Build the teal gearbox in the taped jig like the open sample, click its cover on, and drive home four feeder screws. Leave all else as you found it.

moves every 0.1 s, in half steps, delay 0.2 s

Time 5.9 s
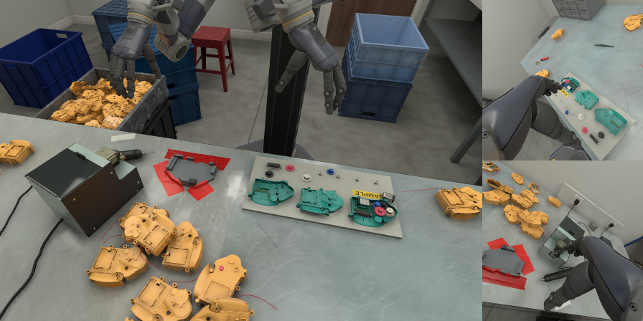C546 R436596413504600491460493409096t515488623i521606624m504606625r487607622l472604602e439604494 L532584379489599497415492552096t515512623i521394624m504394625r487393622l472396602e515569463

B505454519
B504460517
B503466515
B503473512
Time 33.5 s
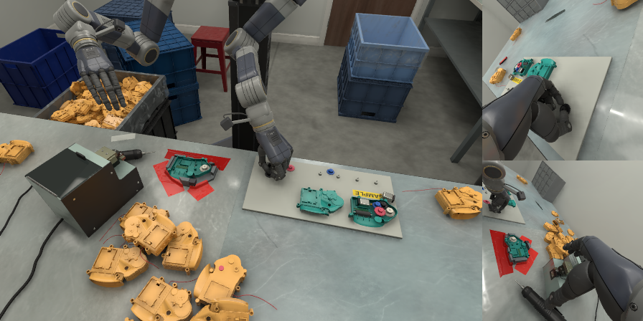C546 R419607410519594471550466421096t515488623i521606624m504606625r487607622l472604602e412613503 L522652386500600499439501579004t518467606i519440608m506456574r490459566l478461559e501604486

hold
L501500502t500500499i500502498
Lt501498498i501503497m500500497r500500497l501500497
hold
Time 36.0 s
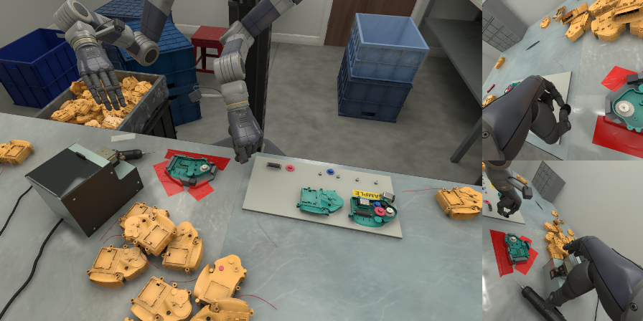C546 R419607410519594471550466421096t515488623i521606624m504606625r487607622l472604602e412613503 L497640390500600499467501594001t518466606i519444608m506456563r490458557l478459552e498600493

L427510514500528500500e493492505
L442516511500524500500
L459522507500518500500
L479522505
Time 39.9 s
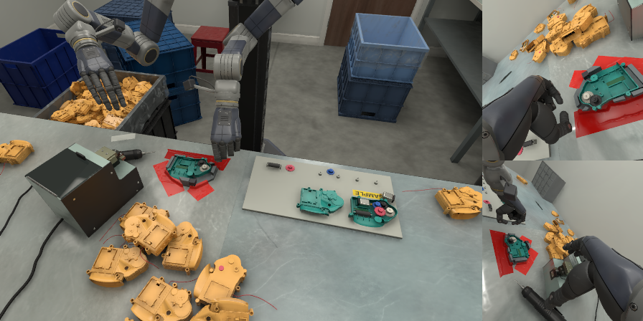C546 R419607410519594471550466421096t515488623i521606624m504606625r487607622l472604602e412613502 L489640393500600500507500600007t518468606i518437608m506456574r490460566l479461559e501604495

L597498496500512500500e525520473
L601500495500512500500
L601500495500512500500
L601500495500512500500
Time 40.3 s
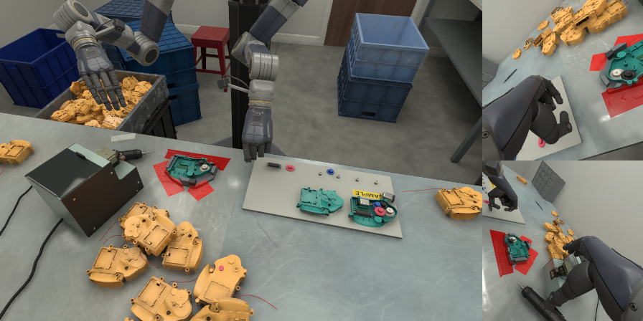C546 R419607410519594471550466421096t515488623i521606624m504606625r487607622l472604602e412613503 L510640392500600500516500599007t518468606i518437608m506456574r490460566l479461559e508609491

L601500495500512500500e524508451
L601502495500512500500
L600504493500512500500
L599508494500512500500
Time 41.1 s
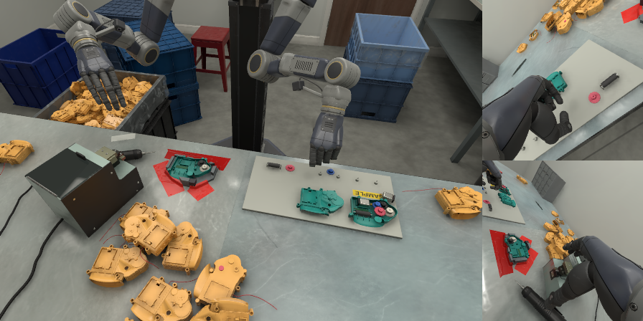C546 R419607410519594471550466421096t515488623i521606624m504606625r487607622l472604602e412613503 L554642389500600500533500594007t518468606i518437608m506456574r490460566l479461559e521614469

L532526500
L516522501
L506516501499500498500
hold
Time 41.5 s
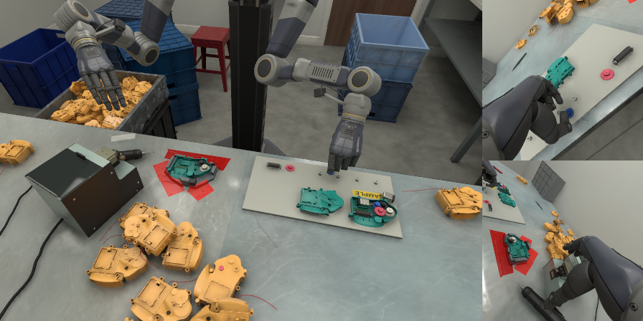C546 R419607410519594471550466421096t515488623i521606624m504606625r487607622l472604602e412613503 L565647388500600500538500592007t518468606i518437608m506456574r490460566l479461559e527613463

hold
hold
hold
hold
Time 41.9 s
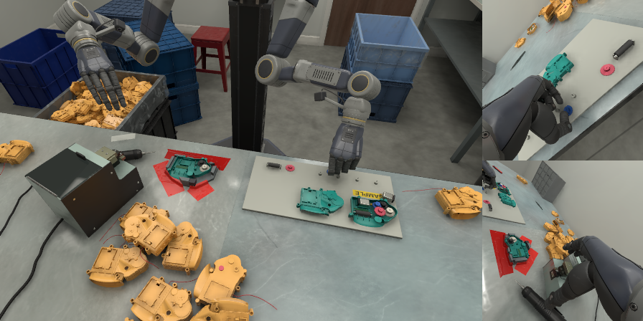C546 R419607410519594471550466421096t515488623i521606624m504606625r487607622l472604602e412613503 L566649388500600500538500592007t518468606i518437608m506456574r490460566l479461559e527614464

L500498503
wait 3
L502508499t500502501i500498500
L502514499
L502514499
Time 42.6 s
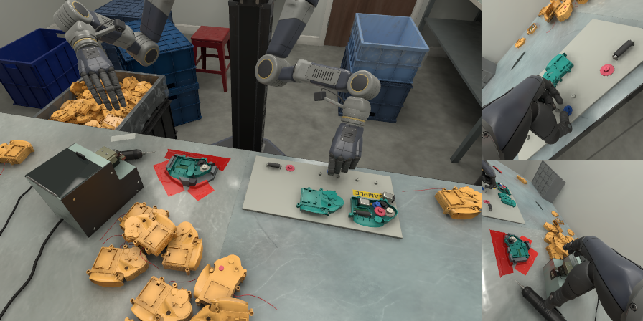C546 R419607410519594471550466421096t515488623i521606624m504606625r487607622l472604602e412613502 L565649388500600500538500592007t518468606i518437608m506456574r490460566l479461559e527614464

L500512500t500501500
L501506502
hold
hold
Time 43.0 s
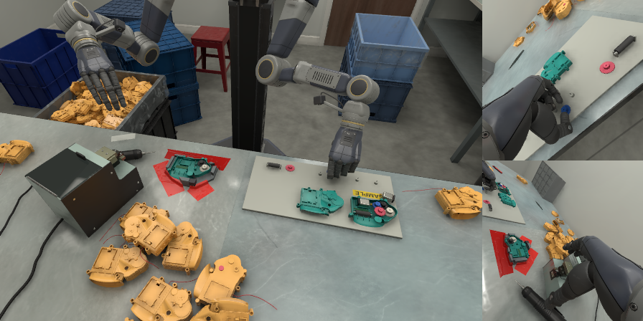C546 R419607410519594471550466421096t515488623i521606624m504606625r487607622l472604602e412613502 L566652387500600500538500592010t518470607i518435608m506456574r490460566l479461559e528614465

Lt500495500i501505500
hold
Li500505500
Li500505500
Lt500499500i500505500
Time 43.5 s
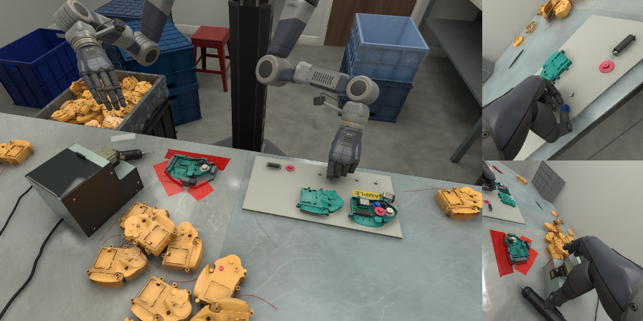C546 R419607410519594471550466421096t515488623i521606624m504606625r487607622l472604602e412613502 L566652387500600500538500592005t518467607i519439608m506456574r490460566l479461559e528615465

Lt500498500i501505500
Lt500501499i500501499
Lt500498498i500503498m500500498r500500498l500500499
Lm500500497r500500497l500500497
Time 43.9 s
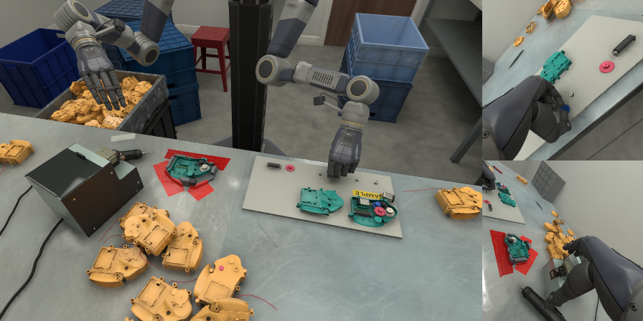C546 R419607410519594471550466421096t515488623i521606624m504606625r487607622l472604602e412613502 L566652387500600500538500592001t518466607i519443609m506456574r490460566l479461559e528614465

Lt501496498i501504498m500500497l501500497
Lt501495498m500500497r500500497
Lm500500497r500500497l501499498
Lm500500497l500500498
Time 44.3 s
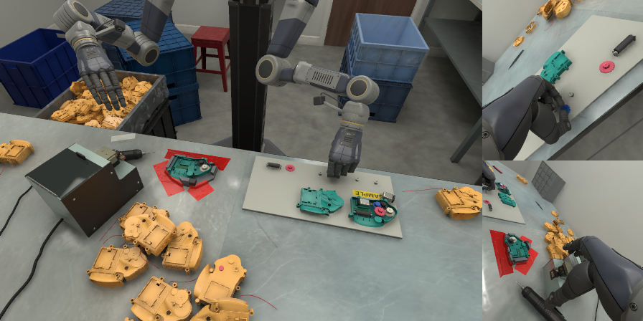C546 R419607410519594471550466421096t515488623i521606624m504606625r487607622l472604602e412613502 L566652387500600500538500592001t518466606i519444608m507456571r490460563l479461557e528614465

Lt500496498m500500497r500500497l500500498
Lm500500497l500500498
L501492502
L498474501m500500497r499499498l500499498
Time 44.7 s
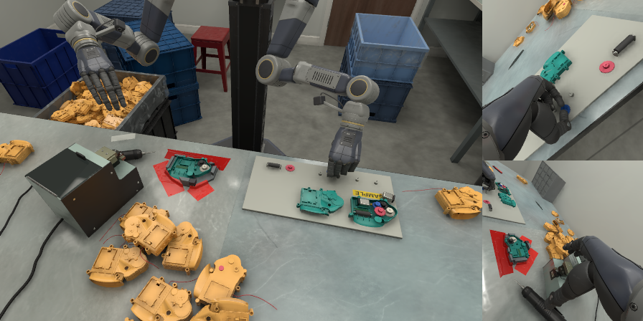C546 R419607410519594471550466421096t515488623i521606624m504606625r487607622l472604602e412613502 L566652387500600500538500592001t518466606i519444608m507456568r491460560l479461555e528614465

L484460501e486490490
L463456504500502500500
L443460506500504500500m500499499r500499499l500499499
L429468506500506500500
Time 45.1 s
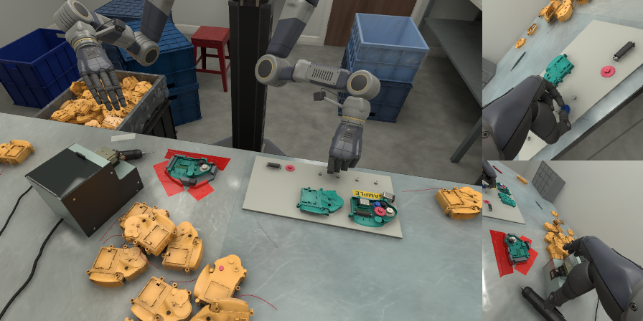C546 R419607410519594471550466421096t515488623i521606624m504606625r487607622l472604602e412613502 L564647387500600500538500592001t518466606i519444608m507456564r490460558l479460552e526614464

L420478507500506500500e473498531
L414484506501506502500r500498499
L409488505501506502500
L405492508500506500500
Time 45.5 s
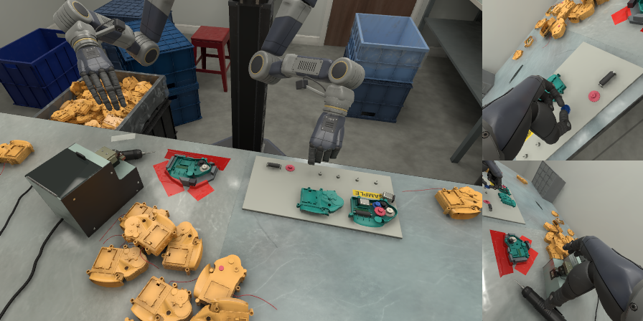C546 R419607410519594471550466421096t515488623i521606624m504606625r487607622l472604602e412613503 L549640388501600500542500591001t518466606i519444608m507455563r490459557l478459552e521613470

L404494509500506500500e478498538
L401498508501506502500e476494532
L398500508500506503500e477492530
L398498508498506501500e478490528
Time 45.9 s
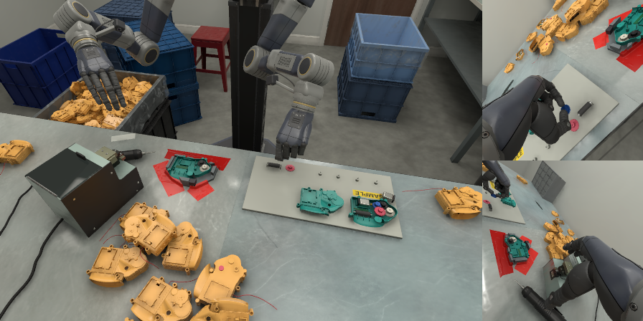C546 R419607410519594471550466421096t515488623i521606624m504606625r487607622l472604602e412613503 L528638390501600500546500589001t518466606i519444608m507455563r490457556l478459551e516613478

L398500508500506500500e478488520
L397500506500508500500e476486514
L398502508500508500500e475484513
L400504507500506500500e475484510
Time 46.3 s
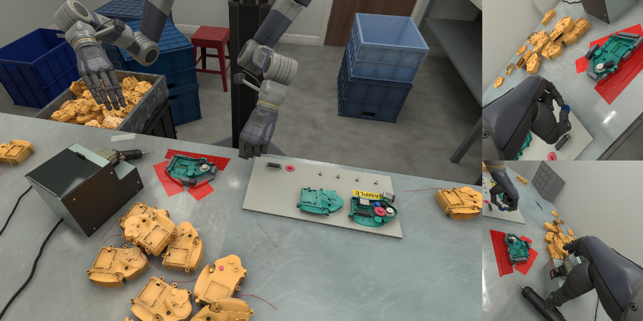C546 R419607410519594471550466421096t515488623i521606624m504606625r487607622l472604602e412613503 L504638391500600500550500587001t518466606i519444608m507455563r490457556l478459551e511611484

L405506508498506501500e477484506
L414508506498506501500e479484505
L429510506498504501500e483486500
L445514505500504500500e487490499
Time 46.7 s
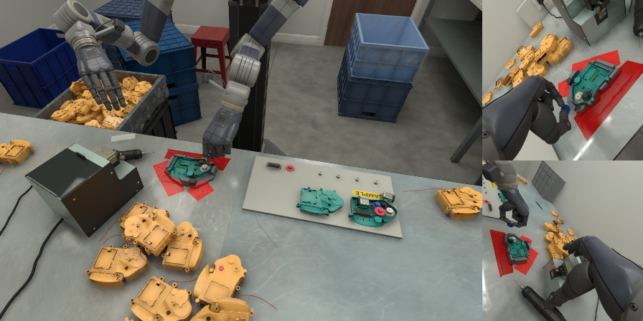C546 R419607410519594471550466421096t515488623i521606624m504606625r487607622l472604602e412613503 L482640392500600500554500584001t518466606i519444608m507455563r490457556l478459551e506608487

L463518504
L485520503
L497514502
hold
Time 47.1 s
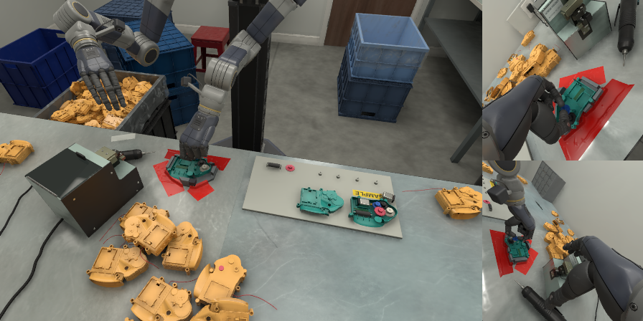C546 R419607410519594471550466421096t515488623i521606624m504606625r487607622l472604602e412613502 L469643393501600500557499582001t518466606i519444608m507455563r490457556l478459551e503606487

L504500502
hold
hold
hold
hold
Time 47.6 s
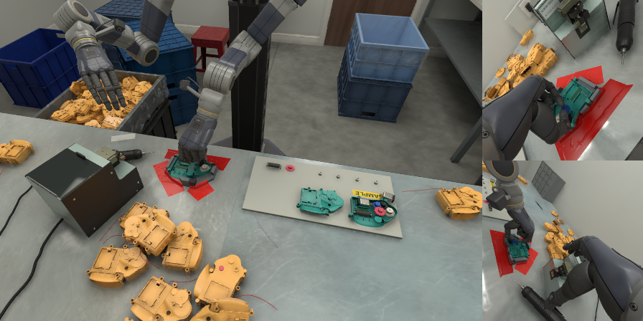C546 R419607410519594471550466421096t515488623i521606624m504606625r487607622l472604602e412613502 L468645393500600500557500582001t518466606i519444608m507455563r490457556l478459551e504606487

hold
L504498499
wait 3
L500504503
L500508503
L502508503
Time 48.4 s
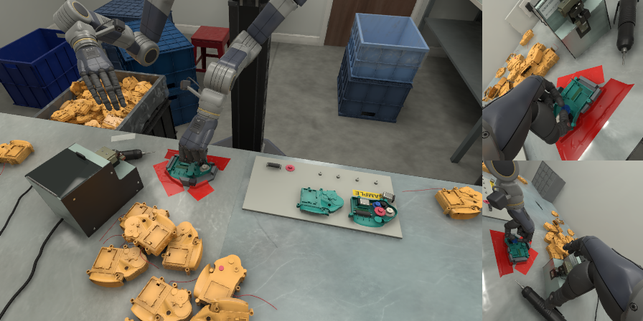C546 R419607410519594471550466421096t515488623i521606624m504606625r487607622l472604602e412613502 L468645393500600500557500582001t518466606i519444608m507455563r490457556l478459551e504606487

L501506502
L501506502
L503508500
L503510500
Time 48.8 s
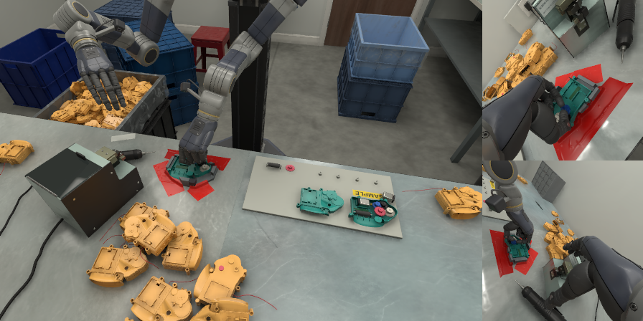C546 R419607410519594471550466421096t515488623i521606624m504606625r487607622l472604602e412613502 L468647393500600500557500582001t518466606i519444608m507455563r490457556l478459551e504607487

L501508502
L501506502
Lt501496498i500505498
hold
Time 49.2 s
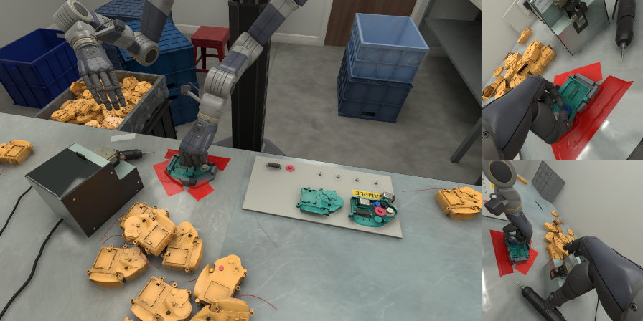C546 R419607410519594471550466421096t515488623i521606624m504606625r487607622l472604602e412613502 L468649393500600500557500582001t518466606i519444608m507455563r490457556l478459551e505607487

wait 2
Lt501498499i501502499
Lt500500499i500501500
Lt500502500i500498500
Lt500503500i499497500
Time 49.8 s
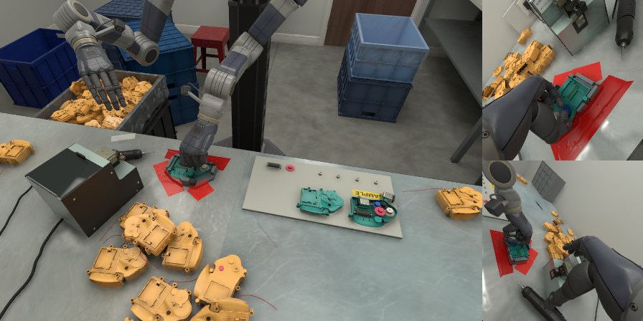C546 R419607410519594471550466421096t515488623i521606624m504606625r487607622l472604602e412613502 L468649393500600500557500582001t518466606i519444608m507455563r490457556l478459551e505607487

Lt500504500i499495500
Lt500501500i499495500m500501504r500501502l500501502
Lm500501507r500502506l501503503
Lm500502507r500501505l501502505
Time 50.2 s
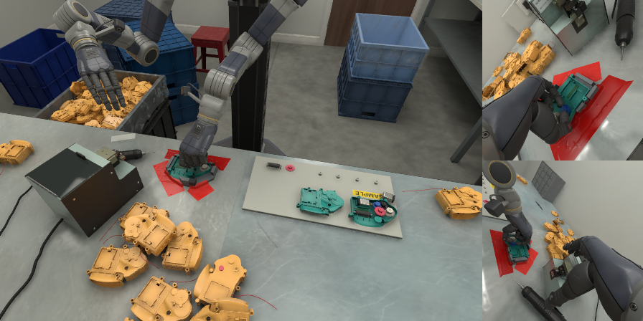C546 R419607410519594471550466421096t515488623i521606624m504606625r487607622l472604602e412613502 L468649393500600500557500582006t518469606i518441608m507455563r490457556l478459551e505607487

Lm500500506r500501503
Lm500500504r500500502l500500503
L501490502r500500502
L501474502m500500502r500500502l500500502
